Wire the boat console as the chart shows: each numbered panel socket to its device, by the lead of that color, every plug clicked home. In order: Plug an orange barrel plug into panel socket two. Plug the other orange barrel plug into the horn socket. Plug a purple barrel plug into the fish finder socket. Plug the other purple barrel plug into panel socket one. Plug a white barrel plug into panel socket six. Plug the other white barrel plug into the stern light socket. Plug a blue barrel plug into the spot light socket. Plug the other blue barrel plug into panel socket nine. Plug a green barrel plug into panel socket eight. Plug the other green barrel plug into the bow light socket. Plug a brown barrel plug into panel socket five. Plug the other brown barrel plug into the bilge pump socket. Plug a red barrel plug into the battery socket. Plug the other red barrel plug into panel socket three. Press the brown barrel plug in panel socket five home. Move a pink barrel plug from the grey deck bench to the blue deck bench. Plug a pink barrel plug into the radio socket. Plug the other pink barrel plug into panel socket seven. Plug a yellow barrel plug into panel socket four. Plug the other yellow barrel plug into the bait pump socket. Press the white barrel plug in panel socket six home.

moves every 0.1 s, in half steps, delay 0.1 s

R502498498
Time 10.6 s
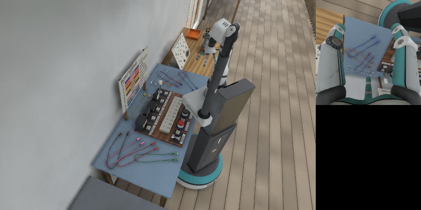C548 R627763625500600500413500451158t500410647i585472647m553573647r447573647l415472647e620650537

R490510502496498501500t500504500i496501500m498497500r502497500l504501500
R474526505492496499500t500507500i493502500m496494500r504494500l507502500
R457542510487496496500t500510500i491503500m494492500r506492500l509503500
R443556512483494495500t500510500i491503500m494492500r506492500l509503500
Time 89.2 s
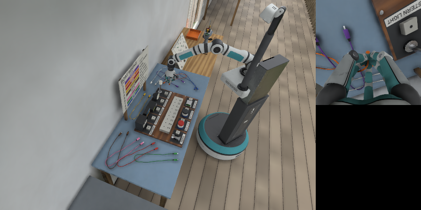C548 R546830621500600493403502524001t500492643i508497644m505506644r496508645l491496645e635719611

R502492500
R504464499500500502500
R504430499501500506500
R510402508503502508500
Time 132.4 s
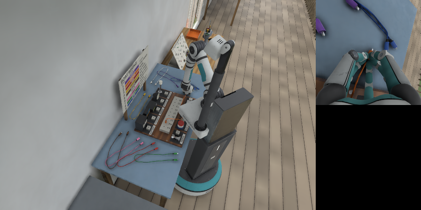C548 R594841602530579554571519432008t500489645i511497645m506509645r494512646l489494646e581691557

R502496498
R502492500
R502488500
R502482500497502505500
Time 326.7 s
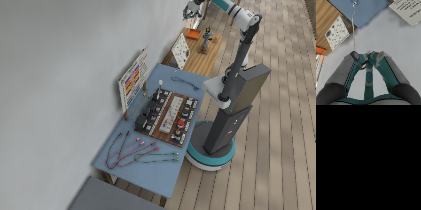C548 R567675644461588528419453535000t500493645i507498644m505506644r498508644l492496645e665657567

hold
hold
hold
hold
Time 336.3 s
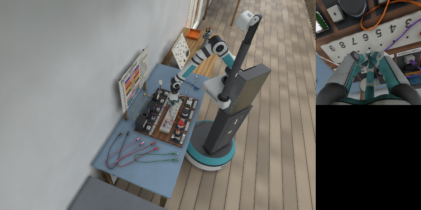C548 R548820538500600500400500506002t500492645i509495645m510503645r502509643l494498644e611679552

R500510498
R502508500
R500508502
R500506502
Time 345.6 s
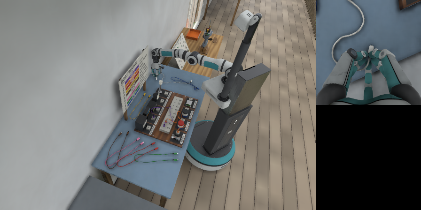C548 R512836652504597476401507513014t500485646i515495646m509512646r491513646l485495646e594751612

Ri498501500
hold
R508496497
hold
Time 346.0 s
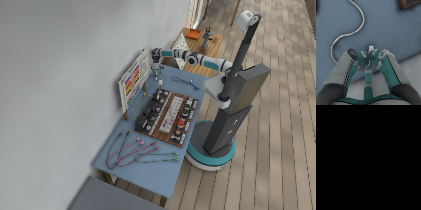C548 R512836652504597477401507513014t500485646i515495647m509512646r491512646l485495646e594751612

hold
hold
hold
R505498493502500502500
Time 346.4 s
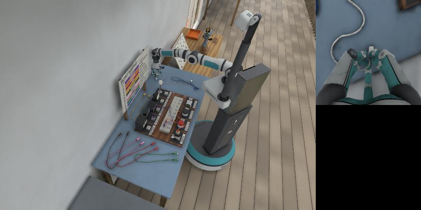C548 R513836651504597476401507513014t500485646i514496647m509512646r491512646l485495646e594749613

R506498489506500501500
R507496484509500502500
R509496480511500502500
R509494480513500502500
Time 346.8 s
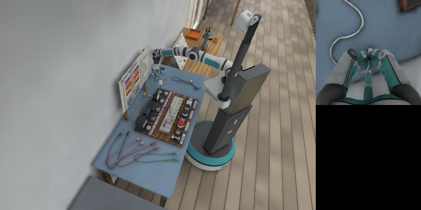C548 R513836649503598481401506513014t500485646i514496647m509512646r491512646l485495646e593739611

R509494480513500502500
R509494480511500502500
R509496482509500502500
R506496491506500501500
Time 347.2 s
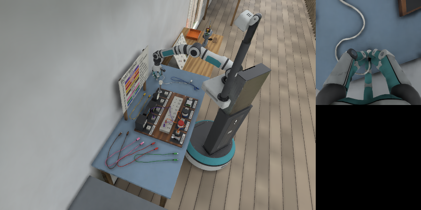C548 R515835645501599490401503514014t500485646i514496647m509512646r491512646l485495646e593727607

hold
hold
hold
hold
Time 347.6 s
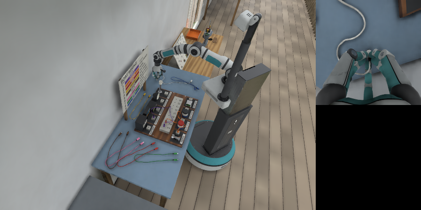C548 R515835645501600491401503514014t500485646i514496647m509512646r491512646l485495646e593724606

hold
R502498500
hold
hold
hold
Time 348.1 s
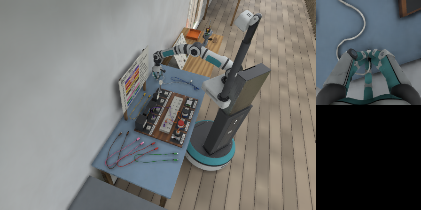C548 R515835645502600491401503514014t500485646i514496647m509512646r491512646l485495646e593724606

R505498495502500502500t500503500i497501500m498498500r502498500l502501500
R508498490507500503500t500504500i496501500m497497500r503496500l504501500
R510496488507498503500t500501499i498501499m499499499r501498499l501501499
R510496488506500501500t500502498i495501496m498497497r503496496l504502497
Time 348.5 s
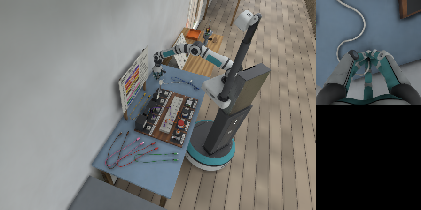C548 R516835643500600495401501513010t500488646i512496647m507510646r492511647l487496646e593720605

R508498490506500501500m498497497
R505498493506500501500t500503499i494502497m497496498r504496497l505502498
hold
hold
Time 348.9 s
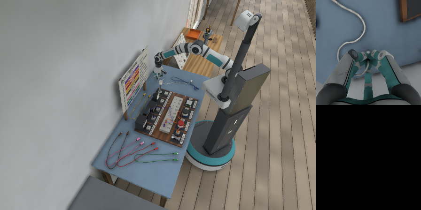C548 R516835642500600499401500514007t500488645i510496645m506509645r493509645l489497645e593717603

Rl504501498
hold
Ri496501498
hold
Rt500503498i494501497m497497498r503496498l505501497
hold
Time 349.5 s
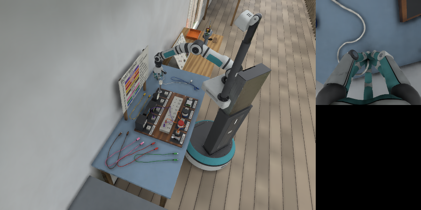C548 R516835642500600499401500514006t500489645i510497645m506509645r493509645l489497645e593717603

R504498499
Rt500502499i496502498
R502496500
hold
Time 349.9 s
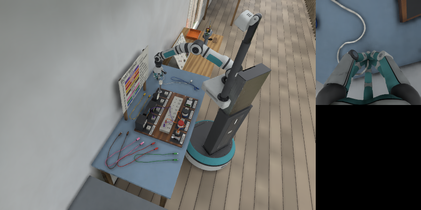C548 R517835642500600499401500514004t500490645i509497645m506508644r494508645l490497644e594717603

R502496500r503496497
hold
hold
R504496499
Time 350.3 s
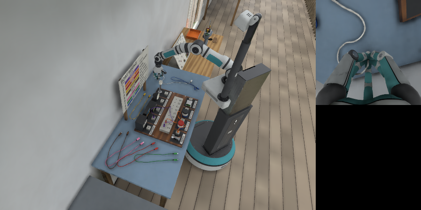C548 R517835642500600499401500514004t500490645i509497645m505508644r494508645l490497644e594717603

hold
hold
hold
R502492500
R502486500
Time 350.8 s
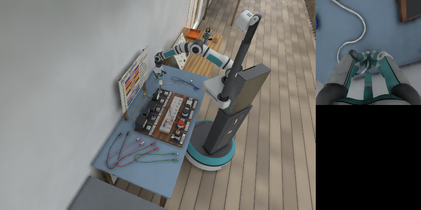C548 R517835642500600499401500514004t500490645i509497645m505508644r494508645l490497644e594717603

R502476500
R504472499r504497497
R504480499
R502490500l504502497
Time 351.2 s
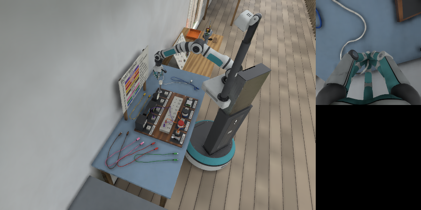C548 R517830642500600499401500514004t500490645i509497645m505508644r494508644l490497644e595714603

Rm498497498r503497498l504502498
Rt500503498i494502496m497496497r503496497l505502497
Rt500504498i493502496m496495497r504495497l506502497
R504492497t500505498i492503495m496494496r505494496l507502496
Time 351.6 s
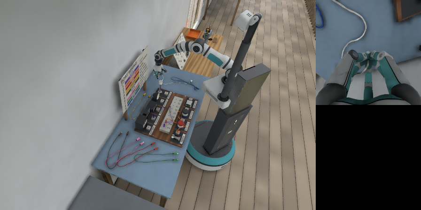C548 R517830642500600499401500514004t500490644i509497645m505508644r494508644l490497644e595714603

R504468499t500505497i491503494m495493495r505493495l508503495
R504442497t500506496i490503493m494492494r506492494l510503494
R517434491t500507496i488504493m494491493r507491493l511504493
R530438484i488504493m493490493r507490493l512504493
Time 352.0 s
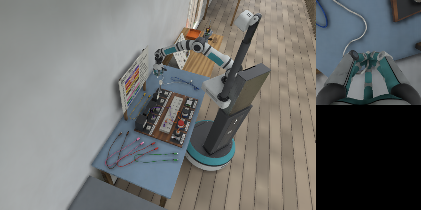C548 R517823642500600499401500514002t500491644i508497644m505507644r494508644l491497644e596710602

R535440481t500508496i487504492m493489492r508489492l513504492
R535440481t500509495i486504490m492489491r509488491l514505491
R535438479t500510494i485505489m491487490r510487490l515505490
R533442482t500511493i483505488m490486489r510486489l516505489
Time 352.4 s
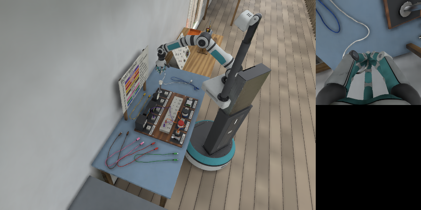C548 R523810638499600499401500514002t500491645i508497645m505507644r494507644l491497644e603696598

R520464488t500512493i482506487m490486488r511485488l517506488
Rt500512492i481506486m489485487r512484487l518506487
Rt500513491i480507485m488484486r512484485l519507486
Rt500514491i479507484m488483485r513483485l520507485
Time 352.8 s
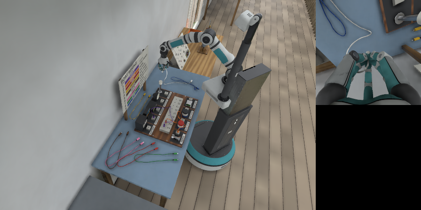C548 R527803636500600499401500514001t500491644i508497645m505507644r495507645l491497644e607690596

Rt500515490i478507483m487482484r513482483l521507484
Ri477507482m487481483r514481483l522508483
Rt500516489i476508481m486481482r515480481l523508482 B496505500
R504498499t500517488i475508480m485480481l524508481 B488514500
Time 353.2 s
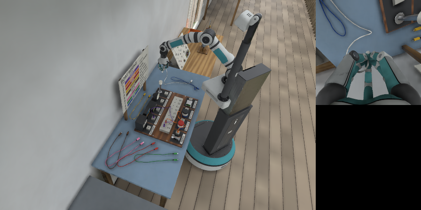C548 R527803636500600498401500514001t500492644i508497645m505507644r495507645l491497644e607690595

Ri474508479m485479480r516479479l525508480 B481523500
Rt500518487i474509478m484478479r516478478l526509479 B477529501
Rt500519487i473509477m484478478l527509478 B475531501
Rt500519486i472509476m483477477r517477476l528509477 B476529500
